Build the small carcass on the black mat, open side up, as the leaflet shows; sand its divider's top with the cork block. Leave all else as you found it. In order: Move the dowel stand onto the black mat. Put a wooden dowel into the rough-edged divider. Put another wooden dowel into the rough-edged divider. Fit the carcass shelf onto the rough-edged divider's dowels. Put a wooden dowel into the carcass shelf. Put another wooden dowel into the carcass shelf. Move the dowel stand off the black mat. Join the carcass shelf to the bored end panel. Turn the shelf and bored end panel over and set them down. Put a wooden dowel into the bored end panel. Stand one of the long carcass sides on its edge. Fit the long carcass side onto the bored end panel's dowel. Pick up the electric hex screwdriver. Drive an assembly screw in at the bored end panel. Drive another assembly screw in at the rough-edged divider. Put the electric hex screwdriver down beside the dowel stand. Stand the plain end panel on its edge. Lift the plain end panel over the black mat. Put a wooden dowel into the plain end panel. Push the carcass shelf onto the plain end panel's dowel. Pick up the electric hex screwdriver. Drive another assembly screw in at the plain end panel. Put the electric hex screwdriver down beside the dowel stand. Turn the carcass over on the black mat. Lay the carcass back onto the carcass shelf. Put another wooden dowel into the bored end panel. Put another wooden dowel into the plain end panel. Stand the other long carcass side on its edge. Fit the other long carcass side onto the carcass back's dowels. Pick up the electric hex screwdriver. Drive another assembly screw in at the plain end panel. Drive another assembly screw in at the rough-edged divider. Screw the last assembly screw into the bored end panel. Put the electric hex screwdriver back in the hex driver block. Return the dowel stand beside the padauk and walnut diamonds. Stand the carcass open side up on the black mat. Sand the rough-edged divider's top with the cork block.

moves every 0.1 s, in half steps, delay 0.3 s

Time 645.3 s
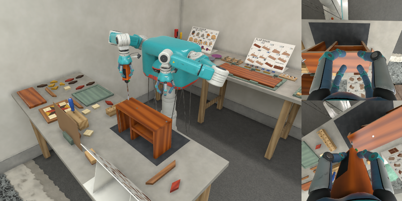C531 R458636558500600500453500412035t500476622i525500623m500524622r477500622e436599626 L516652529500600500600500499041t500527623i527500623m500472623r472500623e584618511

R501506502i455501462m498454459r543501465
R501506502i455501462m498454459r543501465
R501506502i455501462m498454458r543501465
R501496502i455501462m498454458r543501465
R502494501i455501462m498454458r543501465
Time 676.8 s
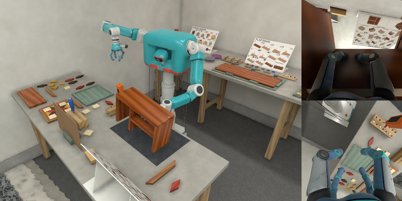C531 R427652671500600500413500450059t500464623i536500623m500536623r463500623e399605738 L484695522430501428538585464022t500519621i520500623m500483621r484500621e581689601

L497426510529500532500
L496444507527500532500
L498464508523500529500
L500478508514500518500
L500484506
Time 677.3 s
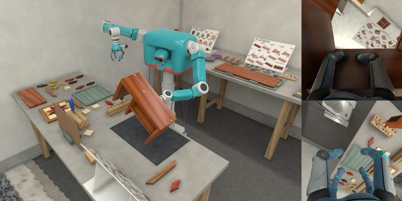C531 R427652671500600500413500450059t500464623i536500623m500536623r463500623e399605738 L483679523430502428510599493022t500519621i520500623m500483621r484500621e583684597

hold
hold
hold
L501484504498502499500
L500482506510500511500
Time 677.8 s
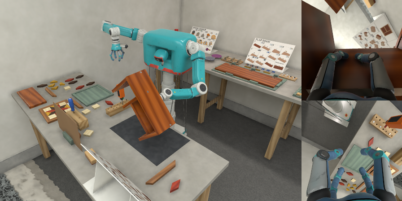C531 R426652671500600500413500450059t500464623i536500623m500536623r463500623e399605738 L483677524430501428498600503022t500519621i520500623m500484621r484500621e582686598

L500478508523500524500
L497478512527500532500
L497478512527500532500
L499482512527500530500
L500482508527500530500
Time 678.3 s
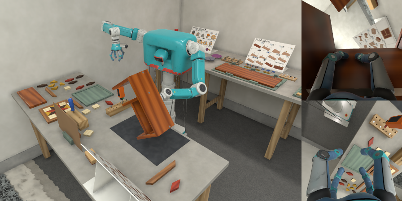C531 R426652671500600500413500450059t500464623i536500623m500536623r463500623e399605738 L483676524430501428486598515022t500519621i520500623m500484621r484500621e580688600

L498484508527500530500
L497484510527502530500
L499484512525502529500e491508512
L499482510523500529500e486508513
L499484510524500527500m500537465r537500465e484510514
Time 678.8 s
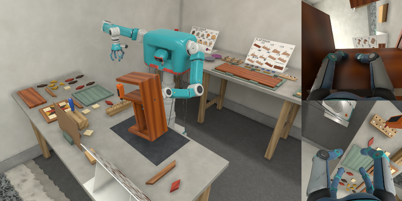C531 R426652671500600500413500450059t500464623i536500623m500536623r463500623e399605738 L482676525431501428457580542022t500519621i520500622m500483621r484500621e576691605

L497486510526500527500e483510516
L497486510525500529500e483508516
L497486510525500529500e483506516
L499488510525500529500
L499490510523500529500
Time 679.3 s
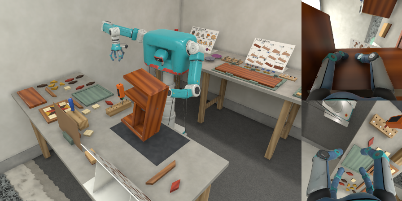C531 R426652671500600500413500450059t500464623i536500623m500536623r463500623e399605738 L481676526431501428438549561022t500519621i519500622m500483621r484500621e571695610

L497490510523500529500
L497490510525500529500
L499492510525500529500
L499494510525500529500
L499508510525500529500
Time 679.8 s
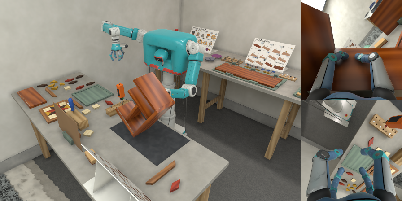C531 R426652671500600500413500450059t500464623i536500623m500536623r463500623e399605738 L481677527431501428428509569022t500519621i519500622m500483621r484500621e565697616

L497524510523500529500
L498536508525500529500
L498536508525500531500
L500540508525500531500
L500544508525500529500
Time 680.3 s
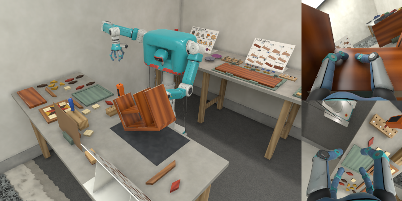C531 R426652671500600500413500450059t500464623i536500623m500536623r463500623e399605738 L480684529431502428431468565022t500519621i519500622m500483621r484500621e561699623

L500554506524500527500
L501560504521500524500
L504550501511502515500
L504528501500506506500
L504512501
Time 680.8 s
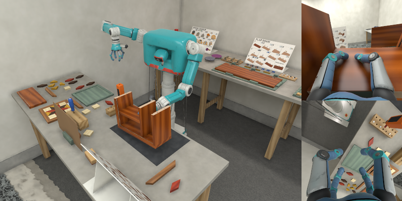C531 R426652671500600500413500450059t500464623i536500623m500536623r463500623e399605738 L479701530431501428445434551022t500518621i519500622m500483621r484500621e563700623

L503508503498502501500
L504508501
L506510502
L507510504
hold
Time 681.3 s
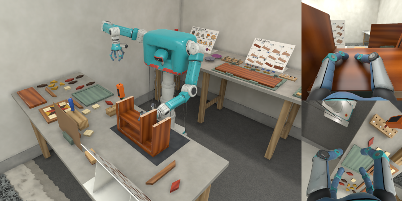C531 R426652672500600500413500450059t500464623i536500623m500536623r463500623e399605738 L479710530428499430450430551022t500518621i519500622m500483621r483500621e569697616

hold
L503500503500500500500
L500498500t500477485i465500473m500531476r531500476
L499494502t500491496i486500493m500513494r512500494
Lt500501500i501500500m500499500r499500500
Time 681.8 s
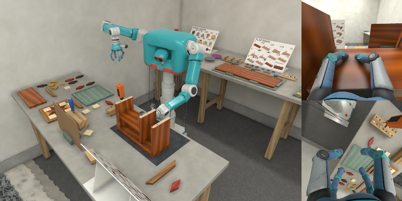C531 R426652672500600500413500450059t500464623i536500623m500536623r463500623e399605738 L478710529428500430450430551022t500519621i519500622m500483621r484500621e568697615

Lt500502500i502500500m500498500r498500500
Lt500503500i504500500m500497500r497500500
Lt500503500i504500500m500498500r498500500
hold
Lt500500499m500500499r500500499
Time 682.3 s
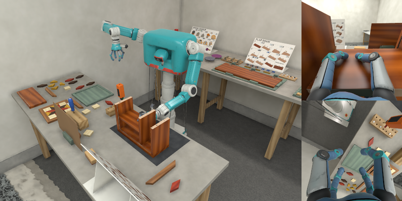C531 R427652671500600500413500450059t500464623i536500623m500536623r463500623e399605738 L478710529428500430450430551028t500521621i521500623m500480622r480500622e568697615

Lt500499500
hold
hold
hold
L525498525m500502499
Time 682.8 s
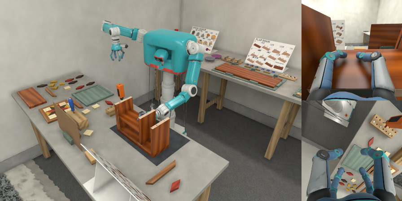C531 R427652672500600500413500450059t500464623i536500623m500536623r463500623e399605738 L478710529428499430450430551032t500523621i524500623m500477622r477500621e568697615

L551500550r502500499
L575500575
L586496584498500499500m500501500r501500500
L577490576490504491500
L560480557480506480500t500502500i503500500m500497501r496500501
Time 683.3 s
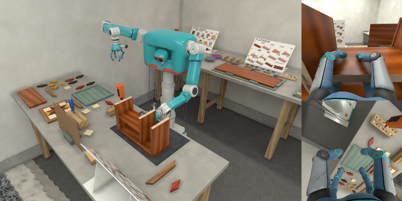C531 R427652672500600500413500450059t500464623i536500623m500536623r463500623e399605738 L485710536428500430450430551031t500522621i524500623m500478621r478500621e576704627

L538474535468510465500t500504501m500495502r495500502
L523472516456514453500r495500502e563486471
L514470508451514450500t500503501e562480454
L513466505451514450500t500502501m500498501r498500501e556476453
L513464507453514449500
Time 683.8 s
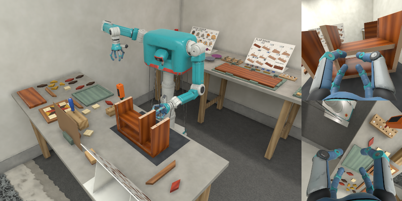C531 R427652672500600500413500450059t500464623i536500623m500536623r463500623e399605738 L502706552425502434442452566036t500525622i526500623m500475622r475500622e595707636

L513464507453514449500
L513464507453516449500r499500500
L513464507451516450500
L513464507451514450500
L510464511453516451500
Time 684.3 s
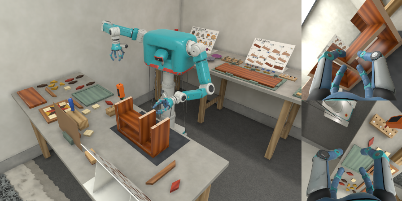C531 R427652672500600500413500450059t500464623i536500623m500536623r463500623e399605738 L505697554419512442444517581041t500527623i527500623m500473623r473500623e609698623

L508468510458528456500
L508476508463542461500
L508478508464550464500
L508480508467550467500
L509482506474540473500
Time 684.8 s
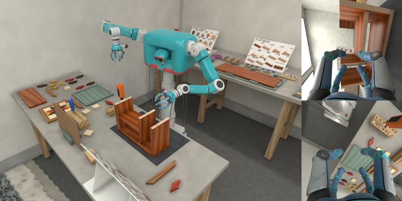C531 R427652672500600500413500450059t500464623i536500623m500536623r463500623e399605738 L508689556416525452481569570041t500527623i527500623m500473623r472500623e622677604

L507484504481528478500
L505488505484524481500
L505488505486526484500
L503488505488524484500
L503490505487520486500
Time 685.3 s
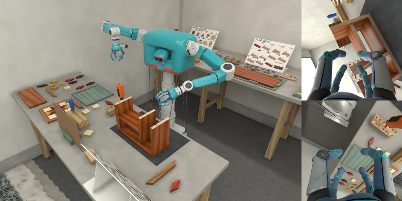C531 R427652672500600500413500450059t500464623i536500623m500536623r463500623e399605738 L509686558411539477525584548041t500527623i527500623m500473623r472500623e623640588

L502492507487518486500
L504492507489518487500
L502490507489518487500
L502490507486520484500
L502490509482528481500e457436499
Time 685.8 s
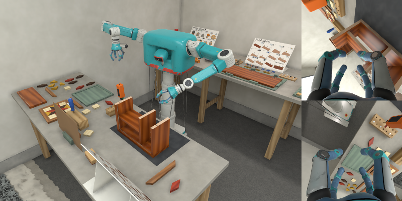C531 R427652672500600500413500450059t500464623i536500623m500536623r463500623e399605738 L510683560413549489544585530041t500527623i527500623m500473623r472500623e614616583

L502486509479534478500e452434502
L504488507481528478500e458444503
L503492505489514487500
hold
hold
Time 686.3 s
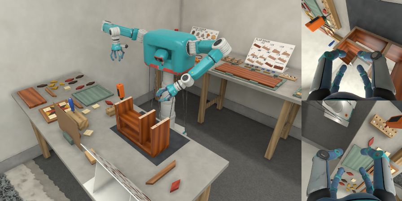C531 R427652672500600500413500450059t500464623i536500623m500536623r463500623e399604738 L510681561422562501562578503041t500527623i527500623m500473623r472500623e603599583

hold
L500488508485524486500
L501478513470546472500e443436514
L500474515465550466500e450444516
L505480514465548466500e461460515
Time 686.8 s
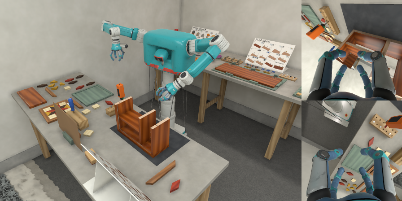C531 R427652672500600500413500450059t500464623i536500623m500536623r463500623e399605738 L511681562425566503566575496041t500527623i527500623m500473623r472500623e599595584

L507482512465548466500e461464515
L505480514466550464500e458462518
L502478515464550464500e454462519
L502478515464550464500e453464523
L504480517464552464500e455470521
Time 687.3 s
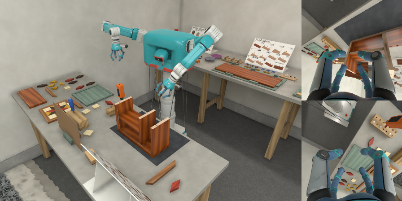C531 R427652672500600500413500450059t500464623i536500623m500536623r463500623e399605738 L512676565452588507570543443041t500527623i527500623m500473623r472500623e588582588

L504482517466552464500e462478517
L504480517466552464500e470486511
L503480519466552464500e476492506
L504478524474556473500e502506494
L506474531488562482500e534522482
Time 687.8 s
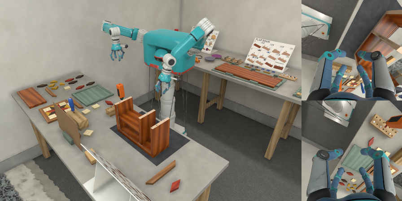C531 R427652672500600500413500450059t500464623i536500623m500536623r463500623e399605738 L514671569485598491539498408041t500527623i527500623m500473623r472500623e577575593

L510470534501568488500e552532476
L511470536506570491500e545524485
L508470539506570491500e533510494
L505470543507570489500e521504499
L507470543509570490500e516502500
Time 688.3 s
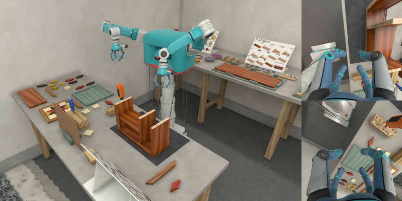C531 R427652672500600500413500450059t500464623i536500623m500536623r463500623e399605738 L515665576495598482479482404041t500527623i527500623m500473623r472500623e585580590

L508470539509570490500e514500502
L508470539508570492500e508500502
L506470541508570492500
L505472536506562491500
L505480528506548493500
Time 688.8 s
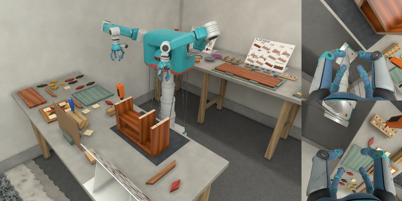C531 R427652672500600500413500450059t500464623i536500623m500536623r463500623e399605738 L517657587495600493422492437041t500527623i527500623m500473623r472500623e589580590

L504488517503528495500
L502494507502510499500
hold
hold
hold
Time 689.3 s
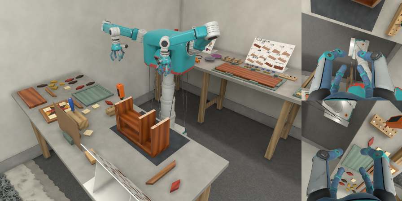C531 R427652672500600500413500450059t500464623i536500623m500536623r463500623e399605738 L518652595500600500403500476041t500527623i527500623m500473623r472500623e589580590

B500500504
B500500513
B500500525
L504496501 B500501536
B500502544
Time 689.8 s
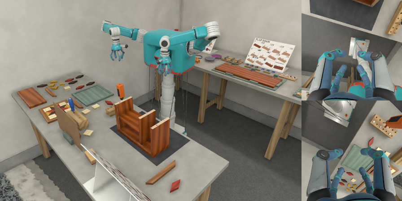C531 R427652671500600500414500450059t500464623i536500623m500536623r463500623e399605737 L519652595500600500403500476041t500527623i527500623m500473623r472500623e591580591

R501498498 B500503553
B500505561
L502498501 B500506568
R502498501 B500509572
L502498501 B500511573
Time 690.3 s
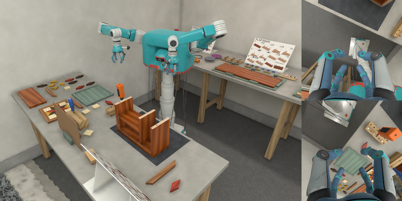C531 R432652655500600500423500436059t500464623i536500623m500536623r463500623e394605713 L535652595500600500408500461041t500527623i527500623m500473623r472500623e609580604

B501513576
B502516578
L502498501 B502518575
B503520569
B503523563
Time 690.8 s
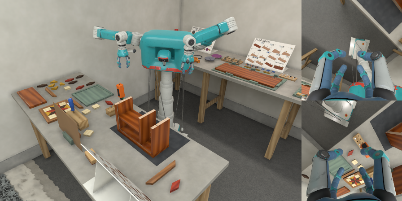C531 R448652630500600500443500418059t500464623i536500623m500536623r463500623e395605674 L564652601500600500423500437041t500527623i527500623m500473623r472500623e632580630

B503525553
B503527543
B502529538
B501530529
B501532521
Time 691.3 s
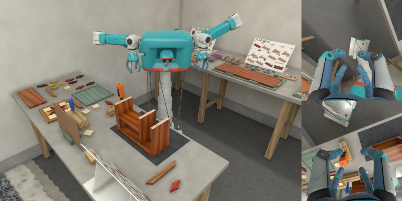C531 R468652610500600500467500406059t500464623i536500623m500536623r463500623e404605640 L587652612499600500442500419041t500527623i527500623m500473623r472500623e645580656

R499496504 L498496501 B500533515
B502534502
B508534498
B518534482
R499500496 B528533468
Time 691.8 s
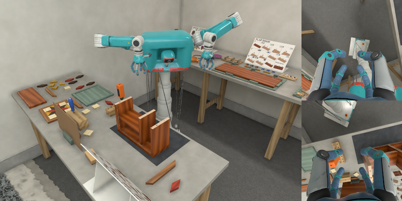C531 R475652604500600500475500403059t500464623i536500623m500536623r463500623e409605628 L594652616499600500449500414041t500527623i527500623m500473623r472500623e647580665

L498500491 B536532459
B544530451
B552528446
B557525443
L497500495 B562523440
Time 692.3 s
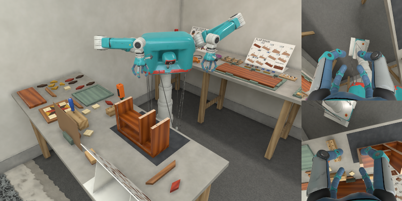C531 R477652589500600500475500403059t500464623i536500623m500536623r463500623e410605614 L596652601500600500449500414041t500527623i527500623m500473623r472500623e649580645

L497500495 B564521439
R499498502 B567518439
B566516440
R498498501 B564513441
B559511443
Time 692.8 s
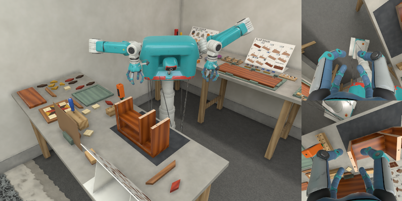C531 R469652563500600500465500406059t500464623i536500623m500536623r463500623e405605594 L588652561500600500440500420041t500527623i527500623m500473623r472500623e646580598

B554509447
B548507451
B541506454
B531505458
L500496506 B521504463
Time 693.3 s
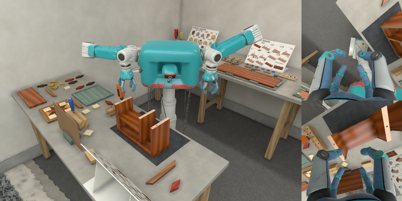C531 R459652538500600500455500411059t500464623i536500623m500536623r463500623e399605578 L578652524500600500432500427041t500527623i527500623m500473623r472500623e639580556

hold
hold
R503496503 L502496507
hold
hold
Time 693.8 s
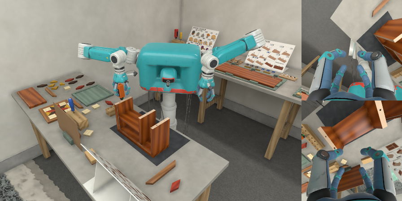C531 R452652533500600500448500415059t500464623i536500623m500536623r463500623e395605579 L569652510500600500426500433041t500527623i527500623m500473623r472500623e633580540

hold
hold
hold
hold
hold
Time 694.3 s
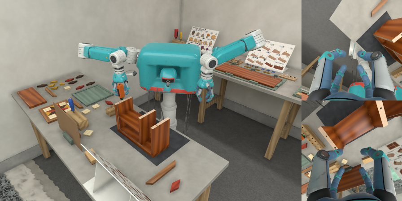C531 R452652533500600500448500415059t500464623i536500623m500536623r463500623e396605578 L569652509500600500426500433041t500527623i527500623m500473623r472500623e633580539

R469504498500496500500t500502500i497500500m500497500r503500500
R439510497500490500500t500511500i488500500m500489500r511500500
R410516495500486500500i488500500m500488500r511500500
R391520490500482500500t500511500i488500500m500488500r511500500
R385522489500482500500t500504499i493500498m500493498r506500499
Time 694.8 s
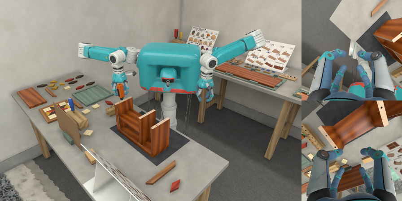C531 R447653532500600500450500414057t500465623i535500623m500535623r464500623e393606582 L569652509499600500426500433041t500527623i527500623m500473623r472500623e633580539

R385522491500482500500t500515494i477500489m500477490r523500490
R385522491500482500500t500501500i498500500m500499500r502500500
R385524491500482500500t500510496i485500493m500485493r515500493
R385524489498480499500t500495504i509500505m500509505r492500505e492508523
R385522489498480501500t500504499i494500498m500493498r507500498e495508511
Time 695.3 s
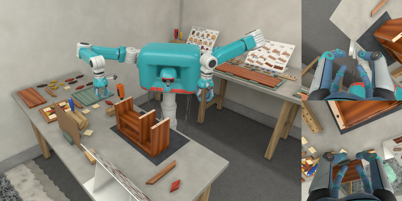C531 R417659530500600500464500407018t500482620i514500619m500514619r484500619e386610596 L569652509499600500426500433041t500527623i527500623m500473623r472500623e633580539

R387520491499482502500t500494503i511500505m500510505r491500505e497510503
R387522491500482500500e500512494
R385522489500480500500r492500503
R387522489499480502500i504500501
R407518492499484502500
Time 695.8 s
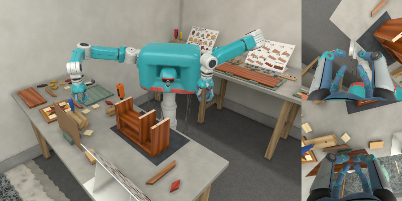C531 R385666526500600500481500402020t500482622i516500621m500515621r484500621e385613598 L569652509499600500426500433041t500527623i527500623m500473623r472500623e633580539

R429512494499488502500
R462506496
hold
hold
hold
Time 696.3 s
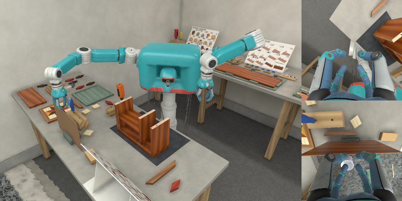C531 R360672524500600500495500400029t500478623i522500623m500521623r478500623e387618591 L569652509500600500426500433041t500527623i527500623m500473623r472500623e633580539

hold
hold
R499504510496498501500
R501514519493496504500
R502532517495496503500
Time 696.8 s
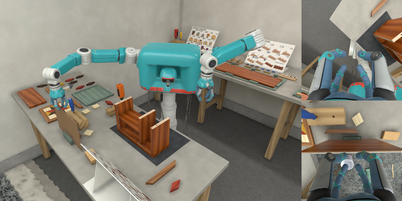C531 R360672524500600500495500400030t500478623i522500623m500521623r478500623e387618591 L569652509500600500426500433041t500527623i527500623m500473623r472500623e633580539

R499552510498498501500
R499562502
R498566499
R498562499
R500556500
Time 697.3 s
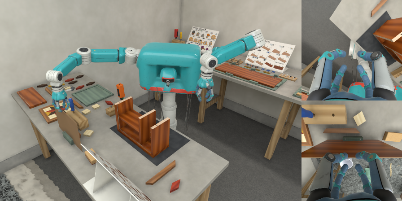C531 R359681526497600497498497400030t500478623i522500623m500521623r478500623e385621596 L569652509500600500426500433041t500527623i527500623m500473623r472500623e633580539

R500538500
R500522500
R499508502
hold
hold
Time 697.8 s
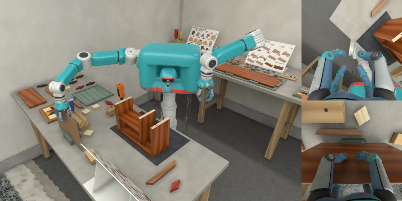C531 R359696526498600497498497400030t500478623i522500623m500521623r478500623e385627594 L569652509500600500426500433041t500527623i527500623m500473623r472500623e633580539

Rt500504500i496500500m500495500r504500500
Rt500505500i495500500r505500500
Ri495500500m500494500r505500500
Rt500505500i495500500m500494500r506500500
Rt500505500i495500500m500494500r505500500
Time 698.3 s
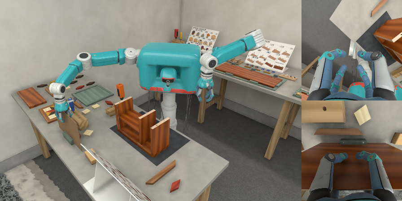C531 R359697526498600497498497400026t500480623i520500623m500520624r480500623e385628594 L569652509500600500426500433041t500527623i527500623m500473623r472500623e633580539

Rt500505500i495500500m500494500r506500500
Rt500505500i495500500m500494500r506500500
Rt500505500i494500500m500494500r506500500
Rt500505500i494500499m500493499r506500499
Rt500500499i494500500m500498499r507500500
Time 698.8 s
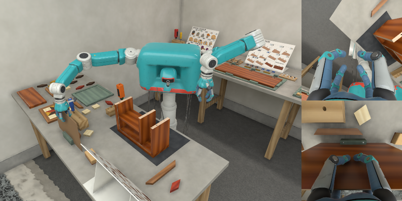C531 R359697526498600497498497400010t500488623i513500623m500512624r487500624e385628594 L569652509500600500426500433041t500527623i527500623m500473623r472500623e633580539

Rt500508495i489500493m500487492r512500493
Rt500521485i471500477m500469475r530500476
Rt500531474i460500456m500459455r540500454
Rt500531471i460500452m500458450r540500450
Rt500530472i460500453m500459451r540500451
